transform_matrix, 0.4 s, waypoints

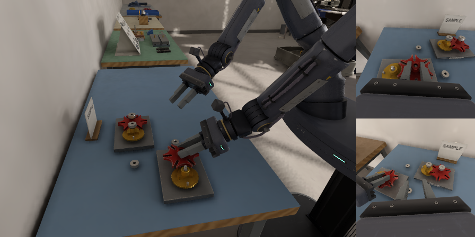R 576 -236 139, 77 29 -57, 35 -94 0, 36. L 606 -78 71, 84 -20 -50, -23 -97 0, 22. Camera 759 355 465, -26 -81 -53, -96 29 2
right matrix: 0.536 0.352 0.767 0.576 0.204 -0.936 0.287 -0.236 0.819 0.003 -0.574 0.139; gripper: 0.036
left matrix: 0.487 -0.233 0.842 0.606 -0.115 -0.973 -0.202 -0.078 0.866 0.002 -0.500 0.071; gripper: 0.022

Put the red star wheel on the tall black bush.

left matrix: 0.488 -0.233 0.841 0.605 -0.115 -0.972 -0.203 -0.078 0.865 0.003 -0.502 0.061; gripper: 0.000
